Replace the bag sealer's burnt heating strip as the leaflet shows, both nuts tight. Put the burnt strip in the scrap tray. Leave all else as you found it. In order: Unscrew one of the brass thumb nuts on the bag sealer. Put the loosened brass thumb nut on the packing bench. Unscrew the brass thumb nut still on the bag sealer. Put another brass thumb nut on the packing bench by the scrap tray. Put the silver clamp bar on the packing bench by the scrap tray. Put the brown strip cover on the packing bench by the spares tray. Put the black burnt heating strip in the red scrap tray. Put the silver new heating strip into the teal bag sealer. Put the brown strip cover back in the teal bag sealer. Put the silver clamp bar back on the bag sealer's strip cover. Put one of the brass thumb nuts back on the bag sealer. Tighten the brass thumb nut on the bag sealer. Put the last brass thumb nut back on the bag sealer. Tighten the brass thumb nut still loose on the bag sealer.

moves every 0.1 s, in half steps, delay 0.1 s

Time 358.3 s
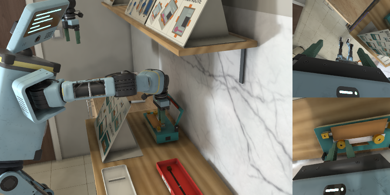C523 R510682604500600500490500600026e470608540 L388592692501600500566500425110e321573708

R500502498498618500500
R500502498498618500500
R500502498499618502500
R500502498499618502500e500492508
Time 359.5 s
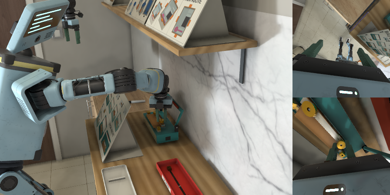C523 R510682604501600500598500480026e470605541 L388592692501600500566500425110e321573708

R500500498500500500510
R500500500500500500505
R500500500
hold
R500496500500486500500
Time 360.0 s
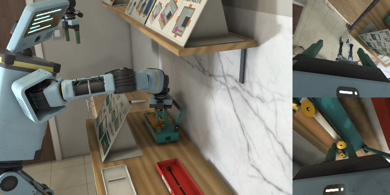C523 R509682604500600500598500480031e470605541 L388592692501600500566500425110e321573708

R500492500500462500500e498490500
R500490500500432500500
R500494502500404500500
R500500500500388500500
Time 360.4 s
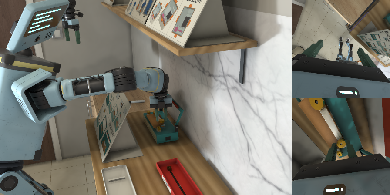C523 R509680604500600500598500518031e470604541 L388592692501600500566500425110e321573708

R500500500500382500500
R500500500500382500500
R500500500502382500500
R500500500502382500500e499500496
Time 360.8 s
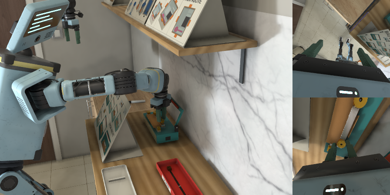C523 R509680604500600500550500587031e470607540 L388592692501600500566500425110e321573708

R500500500500382498500
R500498502500382498500
R500502500500380500500
R502500500502382500500
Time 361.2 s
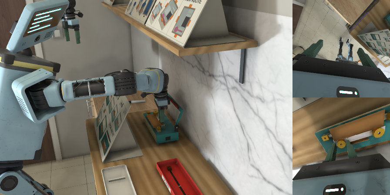C523 R509680604500600500453500588031e470607540 L388592692501600500566500425110e321573708

R500500498500382500500
R500500500500382500500e500500500
R500500500500382500500
R500500500502382500500
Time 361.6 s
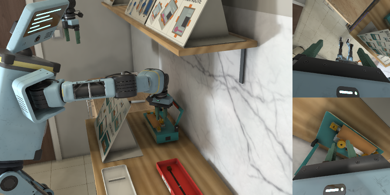C523 R509680604500600500402500520031e470609540 L388592692501600500566500425110e321573708

R500500500502382500500
R500500500500382500500
R500500500500382500500e500500502
R500500500500382500500
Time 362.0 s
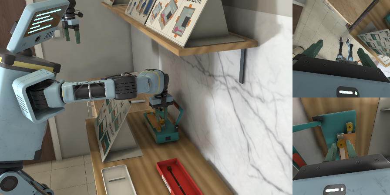C523 R509680604500600500423500437031e470610539 L388592692501600500566500425110e321573708

R500500500500382500500
R500500500500382500500
R500500500502382500500e500500498
R500500500502382500500
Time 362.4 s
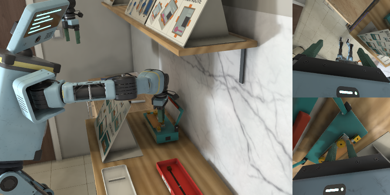C523 R509680604500600500489500401031e470611539 L388592692501600500566500425110e321573708

R500500500500382498500
R500504500500396498500
R500510500500418500500
R500510500500446500500
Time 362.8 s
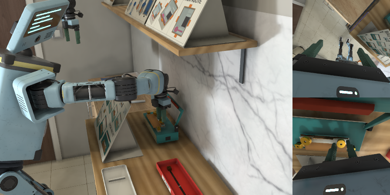C523 R509681604500600500569500428031e470612539 L388592692501600500566500425110e321573708

R500506500500476500500
R500502500500496500469
R500500500
hold
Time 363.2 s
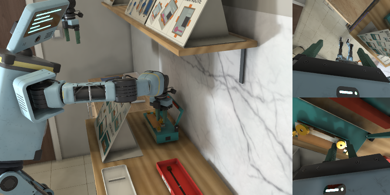C523 R509682604500600500576500435025e470613539 L388592692501600500566500425110e321573708

R500500500500500500500
R500500500500514500500
R500500500500538500500e501492504
R500500500500568500500
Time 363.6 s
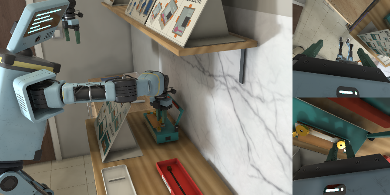C523 R509682604500600500571500430024e470612539 L388592692501600500566500425110e321573708

R500500500500596500500
R502500500500612500500
R502500500500618502500
R502500500500618502500e501492506
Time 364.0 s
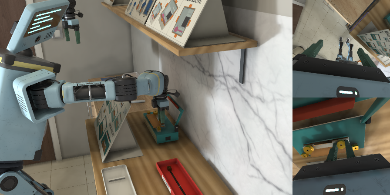C523 R509682604501600500506500400024e470612539 L388592692501600500566500425110e321573708

R502500500500618500500
R501500498500618500500
R501500498498618500500
R501500498498618500500
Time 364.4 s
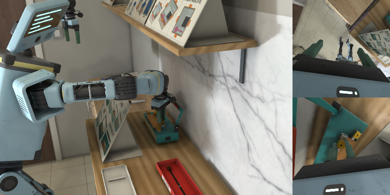C523 R509682604500600500420500441024e470611539 L388592693501600500566500425110e321573708

R501500498500618500500e498490500
R500500498500618502500
R500500498499618502500
R500500498499618502500
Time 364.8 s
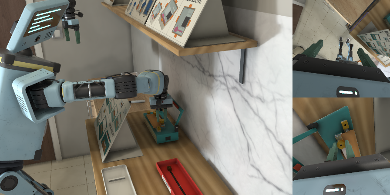C523 R510682604501600501403500525024e470609540 L388592693501600500566500425110e321573708

R500500498499618502500
R500500498499618502500e498490500
R500500498499618502500
R500500498498618500500
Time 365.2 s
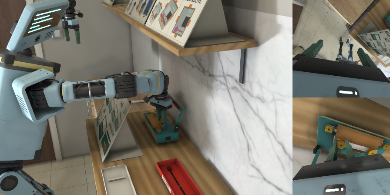C523 R510682604500600500458500591024e470608540 L388592693501600500566500425110e321573708

R498500499498618500500
R498500499500618500500e498488500
R498500499500618502500
R498500499500618502500
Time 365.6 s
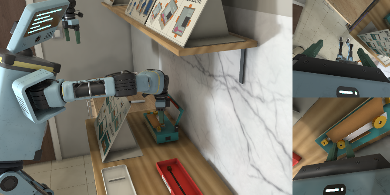C523 R510682604501600500534499594024e470607541 L388592692501600500566500425110e321573708

R498500499499618502500
R498500500499620502500
R498500500499618502500e498486507
R500500500500604502500
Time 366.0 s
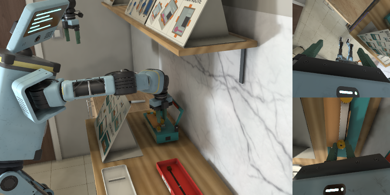C523 R510682604501600500594499533024e470605541 L388592692501600500566500425110e321573708

R500500500500582502500
R500500500499554502500
R500500500499524502500
R500500500500506500500
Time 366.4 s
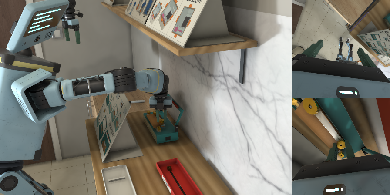C523 R510682604500600500598500481024e470604542 L388592692501600500566500425110e321573708

hold
hold
R500500500500500500510
R500500500500500500507
hold
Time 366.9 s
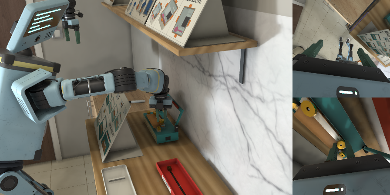C523 R510682604500600500598500480032e470604542 L388592692501600500566500425110e321573708

hold
R500496500500484500500
R500490500500454500500
R500488500500424500500
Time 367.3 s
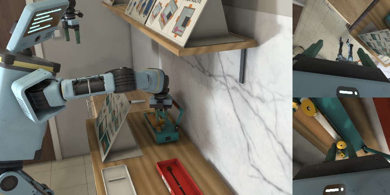C523 R510681604500600500600500496031e470604542 L388592692501600500566500425110e321573708

R500494500500400500500
R500500500500386500500
R500500500502382500500e501504498
R500500500502382500500
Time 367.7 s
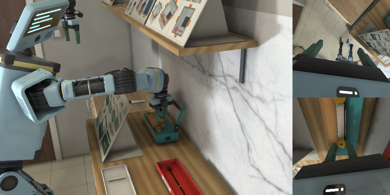C523 R509680604500600500572500570031e470606541 L388592692501600500566500425110e321573708

R500500500500382500500
R500500500500382500500
R500500500500382500500
R500500500502382500500e499500496
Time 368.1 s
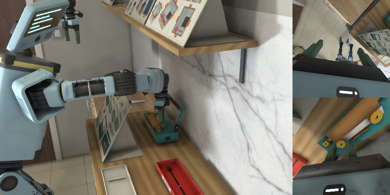C523 R509680604500600500503500600031e470608540 L388592692501600500566500425110e321573708

R500500500502382500500
R500500500501382498500
R500502500500382498500
R500500500500382500500
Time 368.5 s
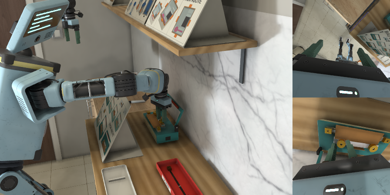C523 R509680604500600500424500565031e470608540 L388592692501600500566500425110e321573708

R502500500500382500500e500502500
R502500500500382500500
R500500500500382500500
R500500500502382500500
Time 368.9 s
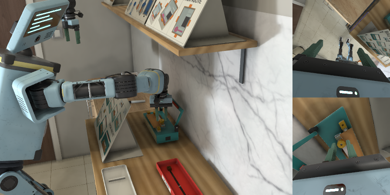C523 R510680604500600500402500482031e470610540 L388592692501600500566500425110e321573708

R500500500502382500500e499498496
R500502500500392500500
R500508500500410500500
R500512500500440500500
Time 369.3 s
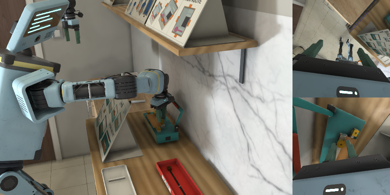C523 R509681604500600500453500412031e470610539 L388592692501600500566500425110e321573708

R500508500500472500500
R500502500500494500469
R500500500
hold
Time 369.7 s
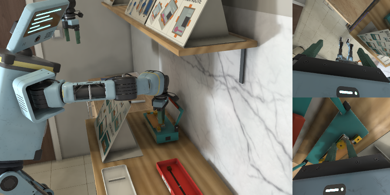C523 R510682604500600500464500407026e470611539 L388592692501600500566500425110e321573708

hold
R500500498500524500500
R500500498500564500500
R500500500498594500500
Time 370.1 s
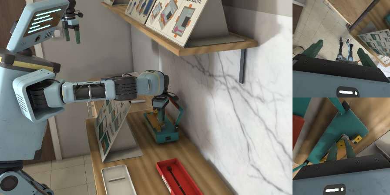C523 R510682604500600500452500412025e470611539 L388592692501600500566500425110e321573708

R500500500498604500500
R500500500500604500500e500492502
R500500500500604500500
R500500500500604500500
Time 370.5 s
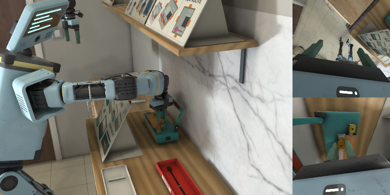C523 R510682604500600500404500471025e470610540 L388592692501600500566500425110e321573708

R500500500500604502500
R500500500500604502500e498490500
R500500500500604500500
R500500500498592500500
